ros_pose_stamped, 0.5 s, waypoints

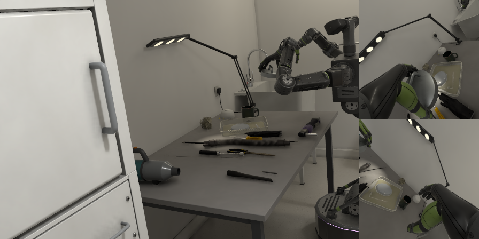R 418 -177 422, 30 7 -95, 92 24 31, 85, tips 15 -3 124, 21 97 125, 4 97 125, -12 97 121, -28 98 106. L 432 161 396, 27 -1 -96, -90 35 -25, 96, tips 15 14 121, 21 -109 121, 4 -109 124, -12 -107 121, -28 -106 100. Base. Camera -306 2299 713, 54 -81 -23, -84 -53 -14
right_pose: {position: {x: 0.4180, y: -0.1773, z: 0.4223}, orientation: {x: 0.604, y: 0.781, z: 0.120, w: 0.099}}
right_gripper: {position: 0.0848}
right_thumb: {thumb_x: 0.0148, thumb_y: -0.0028, thumb_z: 0.1240}
right_index: {index_x: 0.0211, index_y: 0.0972, index_z: 0.1253}
right_middle: {middle_x: 0.0040, middle_y: 0.0967, middle_z: 0.1253}
right_ring: {ring_x: -0.0122, ring_y: 0.0972, ring_z: 0.1213}
right_little: {little_x: -0.0278, little_y: 0.0980, little_z: 0.1055}
left_pose: {position: {x: 0.4324, y: 0.1613, z: 0.3956}, orientation: {x: -0.562, y: 0.816, z: -0.082, w: 0.107}}
left_gripper: {position: 0.0960}
left_thumb: {thumb_x: 0.0150, thumb_y: 0.0137, thumb_z: 0.1215}
left_index: {index_x: 0.0212, index_y: -0.1088, index_z: 0.1215}
left_middle: {middle_x: 0.0043, middle_y: -0.1093, middle_z: 0.1241}
left_ring: {ring_x: -0.0120, ring_y: -0.1071, ring_z: 0.1212}
left_little: {little_x: -0.0284, little_y: -0.1063, little_z: 0.1003}
base: {forward: 0.0000, left: 0.0000, turn_left: 0.000}

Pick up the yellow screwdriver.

right_pose: {position: {x: 0.4182, y: -0.1770, z: 0.4223}, orientation: {x: 0.605, y: 0.781, z: 0.120, w: 0.099}}
right_gripper: {position: 0.0849}
right_thumb: {thumb_x: 0.0149, thumb_y: -0.0022, thumb_z: 0.1240}
right_index: {index_x: 0.0212, index_y: 0.0970, index_z: 0.1253}
right_middle: {middle_x: 0.0040, middle_y: 0.0963, middle_z: 0.1253}
right_ring: {ring_x: -0.0122, ring_y: 0.0969, ring_z: 0.1213}
right_little: {little_x: -0.0278, little_y: 0.0981, little_z: 0.1055}
left_pose: {position: {x: 0.4215, y: 0.1812, z: 0.4277}, orientation: {x: -0.599, y: 0.785, z: -0.125, w: 0.097}}
left_gripper: {position: 0.0928}
left_thumb: {thumb_x: 0.0121, thumb_y: 0.0023, thumb_z: 0.1235}
left_index: {index_x: 0.0209, index_y: -0.1031, index_z: 0.1234}
left_middle: {middle_x: 0.0043, middle_y: -0.0993, middle_z: 0.1261}
left_ring: {ring_x: -0.0110, ring_y: -0.1001, ring_z: 0.1232}
left_little: {little_x: -0.0283, little_y: -0.1059, little_z: 0.1007}
base: {forward: 0.0000, left: -0.0002, turn_left: 0.000}
